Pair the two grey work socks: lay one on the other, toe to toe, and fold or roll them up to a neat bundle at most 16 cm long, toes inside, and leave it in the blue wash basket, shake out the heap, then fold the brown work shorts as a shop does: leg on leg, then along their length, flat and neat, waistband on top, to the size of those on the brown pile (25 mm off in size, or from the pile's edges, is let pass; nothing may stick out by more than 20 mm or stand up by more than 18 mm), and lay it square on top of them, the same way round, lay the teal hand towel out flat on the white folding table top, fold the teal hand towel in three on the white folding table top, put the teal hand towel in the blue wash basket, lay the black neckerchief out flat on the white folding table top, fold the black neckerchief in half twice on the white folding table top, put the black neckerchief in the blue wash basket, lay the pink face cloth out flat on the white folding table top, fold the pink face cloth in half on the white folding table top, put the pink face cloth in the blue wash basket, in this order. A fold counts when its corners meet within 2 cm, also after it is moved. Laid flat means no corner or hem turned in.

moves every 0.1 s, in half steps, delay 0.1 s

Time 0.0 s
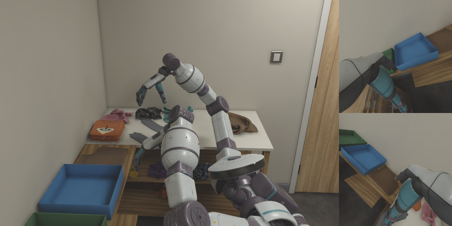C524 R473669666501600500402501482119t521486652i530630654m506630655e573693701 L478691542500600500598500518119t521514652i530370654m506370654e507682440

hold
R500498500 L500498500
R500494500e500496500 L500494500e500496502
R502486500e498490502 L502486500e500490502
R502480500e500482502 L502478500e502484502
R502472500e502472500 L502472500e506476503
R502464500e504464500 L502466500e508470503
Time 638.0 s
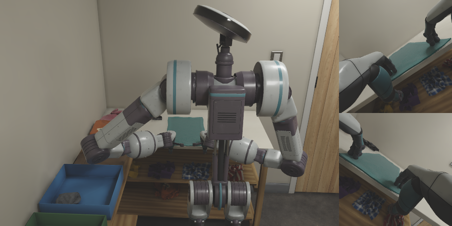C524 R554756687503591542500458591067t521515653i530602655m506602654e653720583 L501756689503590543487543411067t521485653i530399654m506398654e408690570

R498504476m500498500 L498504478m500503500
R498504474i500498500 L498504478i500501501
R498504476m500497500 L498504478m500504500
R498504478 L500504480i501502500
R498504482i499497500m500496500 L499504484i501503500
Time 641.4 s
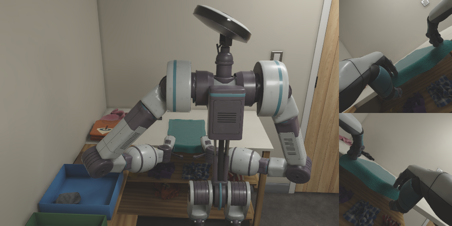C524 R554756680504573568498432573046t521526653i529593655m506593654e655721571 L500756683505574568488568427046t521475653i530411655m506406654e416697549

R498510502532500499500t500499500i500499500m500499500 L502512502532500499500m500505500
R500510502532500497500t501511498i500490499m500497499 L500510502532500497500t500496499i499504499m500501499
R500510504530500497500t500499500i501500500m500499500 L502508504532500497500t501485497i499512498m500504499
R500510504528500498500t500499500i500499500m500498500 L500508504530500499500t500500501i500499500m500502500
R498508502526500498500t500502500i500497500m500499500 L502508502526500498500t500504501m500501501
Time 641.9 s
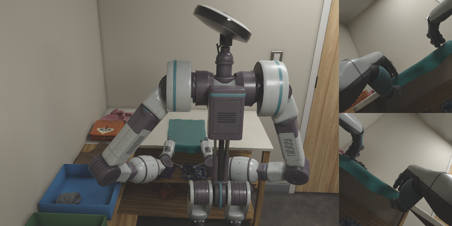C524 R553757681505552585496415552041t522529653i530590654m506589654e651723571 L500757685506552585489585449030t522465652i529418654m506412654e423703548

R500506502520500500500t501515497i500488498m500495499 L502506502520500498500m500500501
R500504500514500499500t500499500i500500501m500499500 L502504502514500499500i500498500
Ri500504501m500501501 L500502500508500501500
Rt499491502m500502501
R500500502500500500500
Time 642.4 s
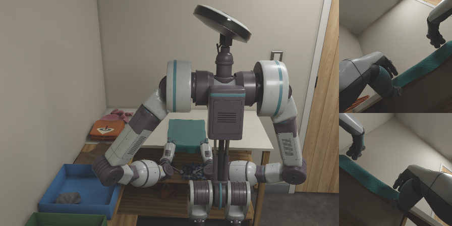C524 R553758681506542591496409542038t522529653i530588655m506588655e650723573 L500758685506542591490591459040t522472653i530412654m506412655e425705550

hold
hold
hold
R500506500 L500506500
R500508500502500500500 L500508502502500498500
R500510502 L500508502
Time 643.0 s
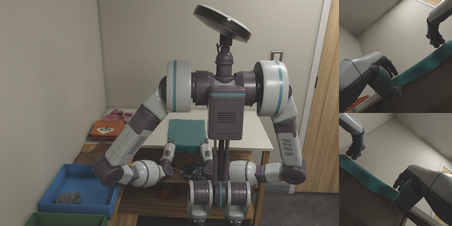C524 R553758682506541591496409542040t521528653i530588655m506588655e649723573 L500759685506541591490591459040t522472653i530412654m506412655e426706551

R500506504502500500500 L500506504
R501506506502500498500 L499506506502500500500
R501506506502500498500 L501506506504500500500
R501504506502502500500 L502504504
hold
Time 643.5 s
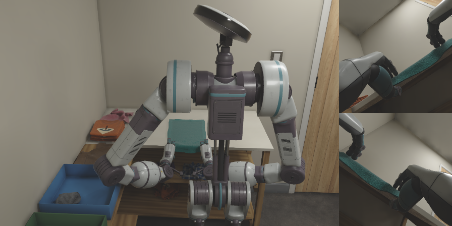C524 R554759683506539592496408539041t521528653i530589655m506588655e648724574 L500760687506539592490592462040t522472653i530411654m506412655e427707552

R500502502500500500500 L500500502
R500502500i500498499
hold
Li500501501
Ri500497500
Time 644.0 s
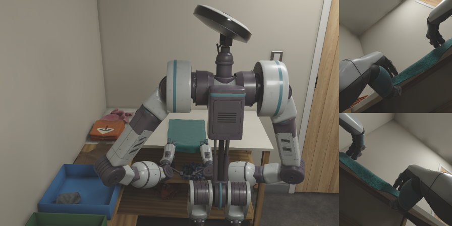C524 R554759683506539592496408539041t521528653i530589654m506589655e648724574 L500760687506539592490592462040t522472653i530411655m506412655e427707552

hold
hold
hold
Li500501499
hold
hold
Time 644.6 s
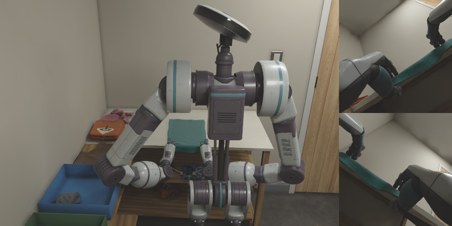C524 R554759683506539592496408539041t521528653i530589655m506589655e648724574 L500759687506539592490592462040t522472653i530412655m506412655e427707552

Ri500496499
Rm500499499
hold
Ri500496500
hold
R500500500498500500500t500503500i501500500m500498500 L500498500498500500500t500497500i500503500m500503500
R502496500496500500500t500505500i500501500m500496501 L500494502496500500500t500496500i500505500m500505500
R502492502494500499500 L500490502494500499500t500496500m500505500
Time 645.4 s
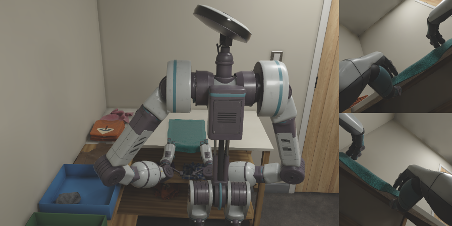C524 R554759683506540591496409540037t521530653i530589655m506587654e648724574 L500759687506540591490591460036t522470653i530413655m506414655e427707552

R500490502492500499500t500504500m500495500e512496503 L500490502492498501500t500496500i500505500m500506500
R500492500490500501500t500504500m500494500 L498490500492498501500i500505500m500506500
R500492498490500501500m500494500 L498492500490500501500t499497500i500505500m500506500
R500492498492500501500t500503500m500494500 L498492500492500501500t499497500i500506500m500506500
R500492498494500501500t500503500m500493499 L500490498494500499500t500496500i500506500m500506499
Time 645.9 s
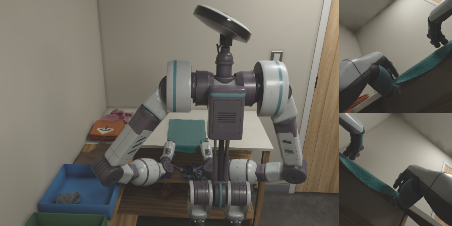C524 R554757683506547588496412547028t522536653i530589655m506580655e651723573 L500757687505547588490588454023t521465653i530421655m506422655e425705550

R500492498t500503500m500493499 L500492498496500500500t500496500i500506500m500506499
R500492496498500500500t500503500m500493499 L500492496t500496500i500506499m500506499
R499492494t500503500m500494500 L499492494t500496500i500506500m500505500
R499492494t500503500m500494500 L499492492t500496500i500505500m500505500
R499492494t499504500m500494499 L499492492t500496500i500505500m500505500
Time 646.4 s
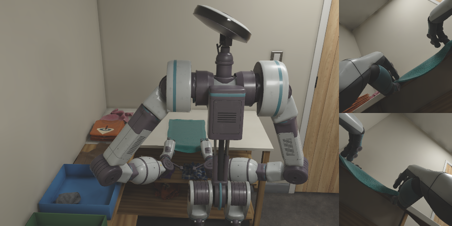C524 R554755682506549587496413549020t522540653i530589655m506571655e652723572 L500755686506549587490587452009t522459653i530430655m506430655e423704548

R500492496m500494499 L501494494t500496500i500506500m500505500
Rt500504500m500494500 L500494498t500496500i500506500m500505500
R500498498t500504500m500495500 Lt500495500i500506499m500505500
Rt500504500m500495500 L500500500t500495500i500505499m500505500
Rt500504500 Lt500493500
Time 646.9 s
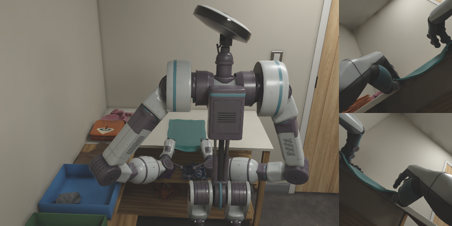C524 R554754681506549587496413549010t521545653i530589655m506563655e652723572 L500754685506549587490587452000t522456654i530435655m506437655e423703547

Rt500505500 Lt501487496i499510497m501504498
Rt500505500 Lt502474490i499519492m501509495
Rt500506499 Lt504463484i498526488m501512493
Rt500507499
Rt500508498i500496500m501496498
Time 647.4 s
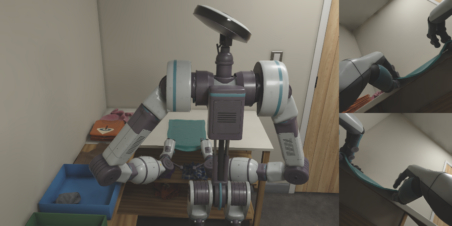C524 R554754681506549587496413549008t522548654i530589655m505564656e652723572 L500754685506548587490587452000t522453654i531437655m505441654e423703547

Rt502520493i500488498m501491496
Rt503531486i500481495m501487493
R500500496498500500500t503534484i500482494m501485492 L500500496498500500500
R499498486494500499500 L499498486494500499500
R498494472490500501500t501526487m503487493 L497494470488500501500
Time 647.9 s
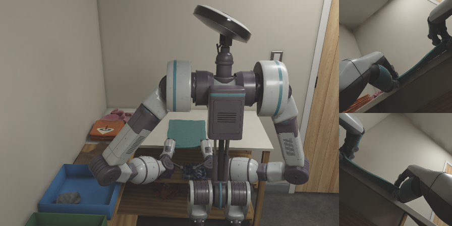C524 R553754680506550586496414551000t524559651i530578652m503561655e652723571 L500754684506550586490586451000t522453654i531436655m504441653e423702547

R498490456484500503500 L496490455484500503500
R497486446478500502500 L495486445478500502500
R498484438474500502500e517494461 L496484437474500502500
R498482434472500502500e517494463 L496482433472500502500
R496482431472500502500e514494461 L496482431470500501500
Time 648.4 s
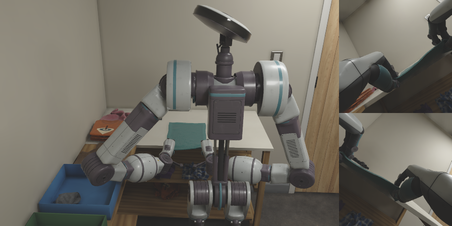C524 R553751665505566575497426567000t525559651i530579652m505561655e656721561 L499751669505566575489575434000t522453654i531436655m504441653e416693536

R496480435470500501500e507496463 L496482435470500501500e453440486
R497478446470502503500e503498470 L495478445470500503500
R497478462470502503500 L495478463470500503500
R499474484470500501500 L499474486470500503500
R501466508470500501500 L501466508468500501500
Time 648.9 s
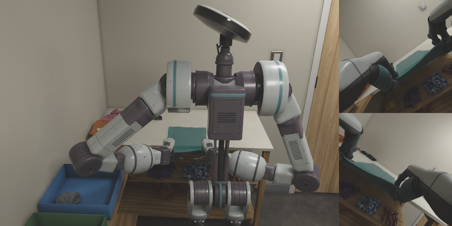C524 R552746652503584554499446584000t525559651i530578652m505561655e657721555 L498746656504584554487554417000t522453654i531436655m504442653e404679538

R503458528468500501500 L502460526468500501500
R502454540468500503500e477510558 L503456538468500503500
R504452547470500503500e474508570 L504454545468500503500
R506454551470500501500e467508575 L504454549468500501500
R503456553470500501500e461506579 L504458551468500501500
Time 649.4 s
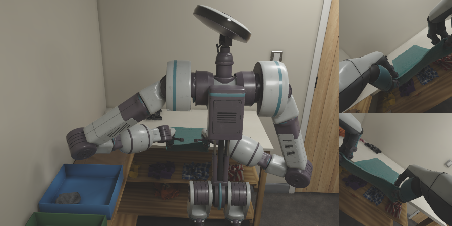C524 R552735661502596529499471596000t525559651i530578652m505561655e651723570 L499735665502596529487529405000t522453654i531437655m505442653e397674561

R503462554468500501500e459504581 L503464553468500501500
R503464558468500503500e456500584 L503466556468500503500
R504468563468500503500e456496584 L505472561468500503500
R506478567470502501500e459492583 L506480565468500501500
R506488569472502502500e461490579 L506490569470500501500
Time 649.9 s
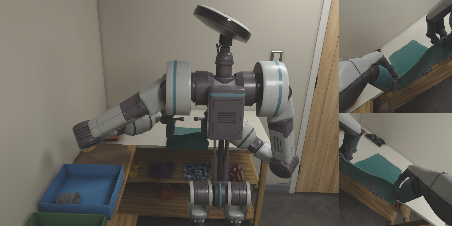C524 R553727675500600502499498600000t525559651i530578652m505561655e640723591 L500727678500600502487502401000t522453654i531437655m505442653e400677584

R504500571472500503500 L504502571470500501500
R504512569474500504500 L506514571472500502500
R506518567478500502500 L506518567478500500500
R505522557482500500500 L505522555482500500500
R504520543486500501500 L502520540486500501500
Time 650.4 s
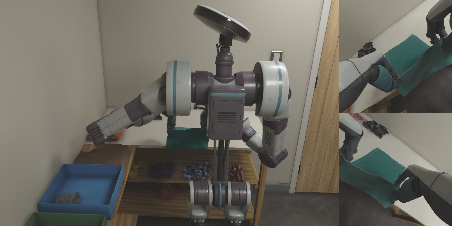C524 R554730691499598479499521598000t525559651i530578652m505561655e632720606 L501730694499598479486479403000t522453654i531437655m505442653e411684603

R502512526492500501500 L502514526492500501500
R501506512 L499506512
hold
hold
hold
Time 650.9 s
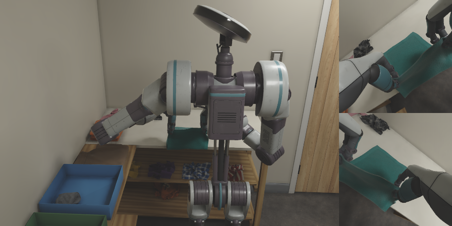C524 R554732694498597476499524597000t525559651i530578652m505561655e630719609 L501732698499597475486475404000t522453654i531437655m505442653e414685607

hold
hold
hold
L498502500
hold
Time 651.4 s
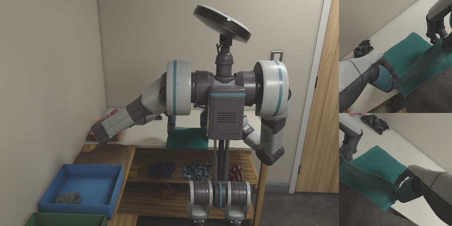C524 R554732694498597476499524597000t525559651i530578652m505561655e630719609 L501732698499597476487476404000t522453654i531437655m505442653e414685607

hold
hold
R501504506498500500500 L501502508498500500500
R503508512 L501508514496500502500
R502514522494500499500 L502514524494500501500
R502520528492500501500 L503522530494500501500
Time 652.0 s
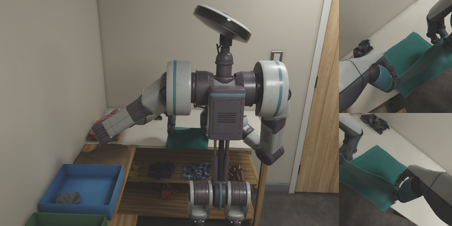C524 R555733696499597475499525597000t525559651i530578652m505561655e629719610 L501733700498597474487474404000t522453654i531437655m505442653e416686609

R503526534492500501500e494490522 L505528537492500499500
R503534534492500501500e509482529 L503534536490500501500
R503536532492500501500e519476534 L503536534490500501500
R503538530492502501500e512482527 L503538532492500501500
R502538524494502501500 L502538524494500501500
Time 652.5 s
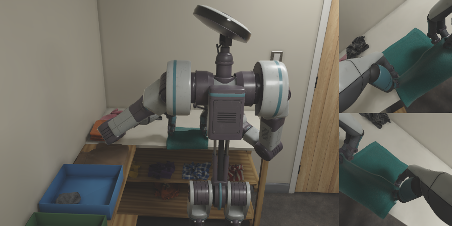C524 R555741704498594467499533594000t525559651i530578652m505561655e631714617 L502741708498594466487466407000t522453654i531437655m505442653e424690616

R500536518494500501500 L500536518496500502500
R501526514 L501526514498500500500
R501520510498500500500 L499520508498500500500
L500510504
R500504500
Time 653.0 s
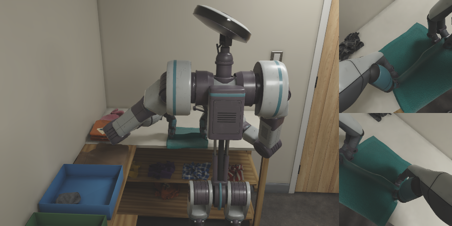C524 R555748708498593462499538593000t525559651i530578652m505561655e629714619 L502748712497593462487462408000t522453654i531437655m505442653e427692619

L500500500
hold
hold
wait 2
Rt500521490i499489498m502492495 Lt503469487i498521491m502505497
Rt498503497i499495500m501504498 Lt501486494i499506497m501494500
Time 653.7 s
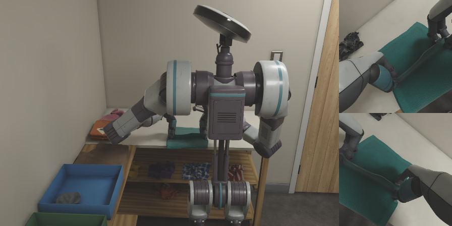C524 R555748708498593463499537593000t525559651i530578652m505561655e629714618 L502748712497593463487463408000t522453654i531437655m505442653e427692618

Rt497483501i499501501m501514500 Lt500506499i500488501m500481502
Rt496475502i500503501m500519500 Lt500514500i500483501m501484501
Rt495473503m500518501 Lt501516500i500480500m501482500
Rt498485501i500503501m500511500 Lt500510500i500489498m501490500
Rt499496500m500503500 Lt500503500i500494498m500494500
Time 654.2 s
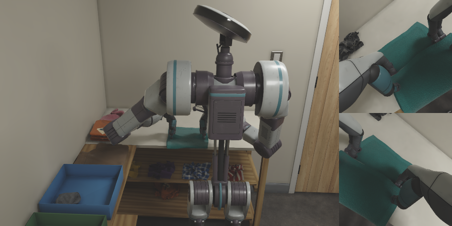C524 R555748708498593463499537593027t521534653i530582654m506581654e629714618 L502748712497593463487463408026t522466653i530420655m506421654e427692618

Rt500501500 Li500497499m500498501
Lt500499500m499499501
Lt500499500
R499498506 L502500504i500499501
R501496514 L501498512
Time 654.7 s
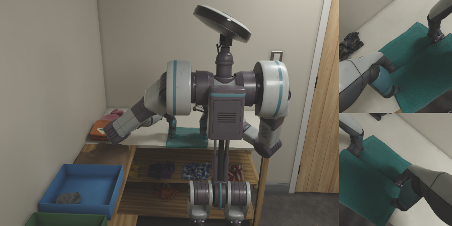C524 R555748708498593463499537593028t521533653i530582655m506582654e629714619 L502748712497593463487463408029t521466653i530416654m505418654e427692619

R502494522500500502500 L502496520i500500501
R502496524 L502496526
R502496524502500500500 L502496526i500501500
R502496522e508484521 L502496524502502498500i500501500
R502494522504500500500e514482521 L500494520504502498500
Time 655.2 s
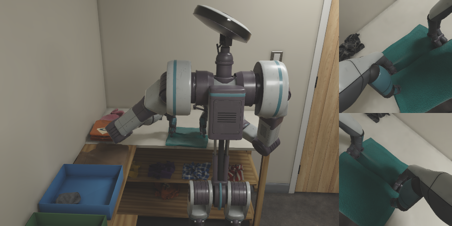C524 R556747714497593463499537593029t521533653i530582655m506582654e629712623 L503747718497593463486463408029t522466653i530417655m505417655e430691622

R502492522506500501500 L500492520506500501500i500501500
R500490520506500501500 L502490520506500501500
R500490518506500499500 L502490520506500499500
R503484516506500499500 L501484516506500499500
R501478506508500499500 L501480506508500499500
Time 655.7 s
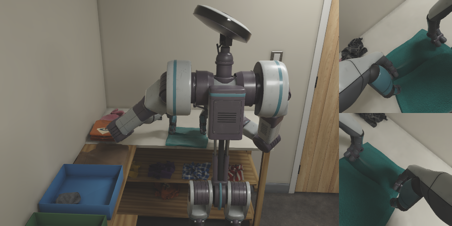C524 R556745719498595468499532595029t521533653i530582655m506582654e630709626 L503744724498595467486467406029t521466653i530418655m505417655e431691624

R500468500514500499500 L500470500514500499500
R499460494520500500500 L500460496520500500500
R501460490526500498500 L497458490526498498500e463490467
R500468482530500499500 L498466482530500497500
R497478466532500497500 L495478463532500497500
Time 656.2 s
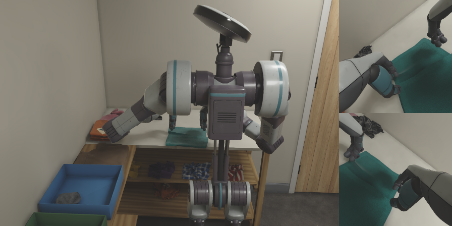C524 R556736718499599486500514599029t521533653i530582655m506582654e635711621 L503736723499599486486486402029t521466653i530418655m505417655e424689617

R496482449532500497500 L497482446532500497500
R496488435532500497500 L494486431532500497500
R495494425532500499500e541524427 L495492423532500499500
R495498425532500499500e539522425 L495498423534500499500
R496504431532500497500e533520423 L496504429534500497500m500501500
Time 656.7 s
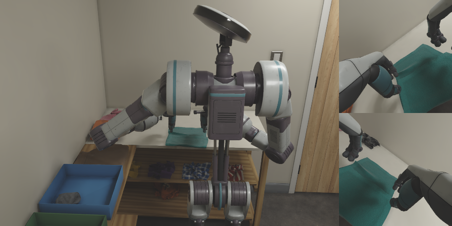C524 R555733704500599516500484599028t521533653i530582655m506582654e644717604 L502732707501599515486515402029t521466653i530418655m505417655e412689594

R496512435532500497500e527518420 L494510435532500497500
R494522437532500497500e527516418 L494520435532500497500
R495528439530500497500e523514418 L495528439530500499500
R495530443528500498500e519512425 L497530444528500498500
R498528454524500498500 L496526455524500498500
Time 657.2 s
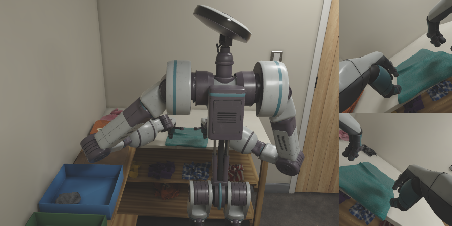C524 R554736689502591542499458591028t521533653i530582655m506582654e651721584 L501736693503591542486542410028t521466653i530418655m505418655e409691568

R497526466516500497500 L497524466518498500500
R498514482510500499500 L498514482510498501500
R499510492 L499510492504500500500
hold
hold
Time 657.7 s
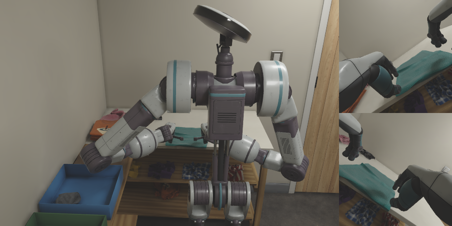C524 R554740685503587550499450587028t521533653i530582655m506582654e652722577 L500740688504587550487550414028t521466653i530418655m505418655e412694558

hold
R500504498504500500500t500496500i500504500m500504500 L500504500502500500500t500504500i500496500m500496500
R498508496508500499500t500493500i500507500m500507500 L498510500506500499500t500507500i500493500m500492500e509508487
R499518492510500499500t500490500i500510500m500510500 L498516502510498499500t500510500i500490500m500490500e518518474
R499522490514502499500t500489500i500511500m500511500 L496520504514498499500t500511500i500490500m500489500
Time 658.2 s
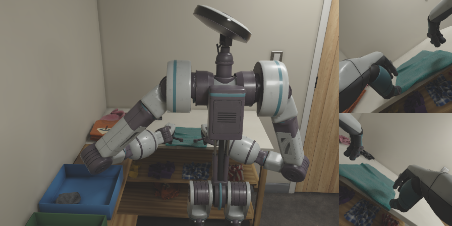C524 R554741684503584553499447584042t521527653i530589655m506589654e652722575 L500741689504585553487553416042t521473653i530411655m505411655e413695555

R499528490516500497500t500491500i500509500m500509500 L496526502518500500500t500509500i500491500m500491500
R497532490518500498500 L496534500520500500500t500506500
R497534492520500498500e500502480 L496536500522500498500
R499538494522500498500e497502484 L498538502522498498500
R498538498522500498500e497502488 L498538502520498500500
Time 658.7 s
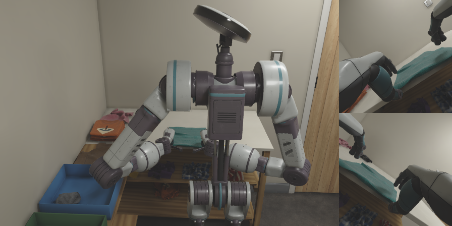C524 R553749683505574567498433574059t521518653i530598655m506598654e652723569 L499749690505574567488567427060t521482653i530402655m505402655e430706539

R498540496520500500500 L498540500520500500500e619556430
R498536498518500500500 L496538500518500500500e599542447
R498536496514500499500 L498538496516500499500e554522475
R498526500512500499500 L500524502514500499500e507506507
R498522500508500499500 L502520502510500499500
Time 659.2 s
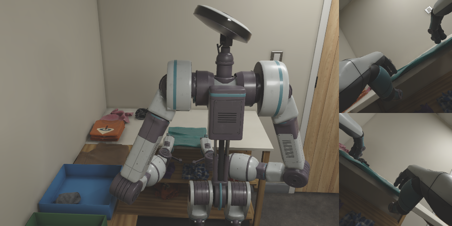C524 R553757682505563577498423563060t521518653i530598655m506598654e650724567 L499758690505564577489577437060t521482653i530402655m505402655e447715530

L500510502
R500504500 L500504500502500500500
R500502500500500500500 Lm501500500
hold
R500500500i500499500
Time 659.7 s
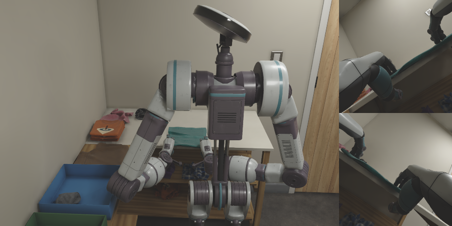C524 R553759682506561579497421561060t521518653i530599655m506598654e649724568 L499759690505562579489579439061t521482653i530401655m506401655e445714532

hold
Li500501500e470488519
L502500500e442478537
Lm500501499e429470550
Ri500499500 Li500501500m500501500e435470552
Ri500498500 L502498502e437468557
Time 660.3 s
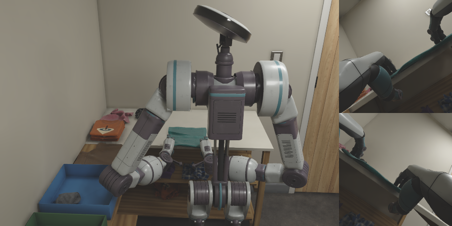C524 R553758683506561579497421561060t521518653i530599655m506599654e650724568 L499759690505561579489579439061t521482653i530402655m506401654e432709541

Le441468557
Le445468559
Le450466562
L502500502m499500500e454466562
L502500502e458466563
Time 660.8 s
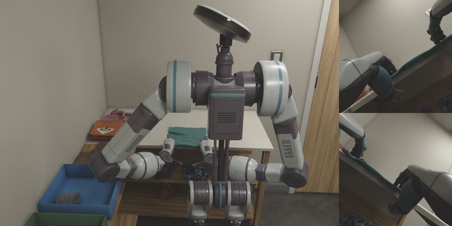C524 R553758683506561579497421561060t521518653i530598655m506598654e649724568 L499758690505561579489579440060t521482653i530402655m506402655e419700556

Le462468561
Le471472552
hold
Lm501501500
hold
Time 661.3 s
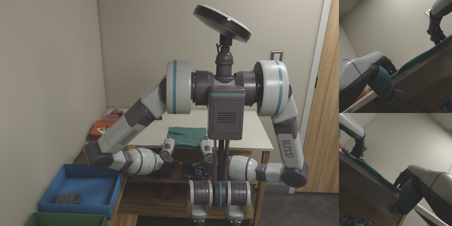C524 R553759682506561579497421562060t521518653i530598655m506599654e649724568 L499759690505562579489579439061t521482653i530402655m505401655e413695566

Lm501501499
hold
L500502500500500498500i500502500
R500502500
R500504500i500498499 L500502500
L500504500m499501500
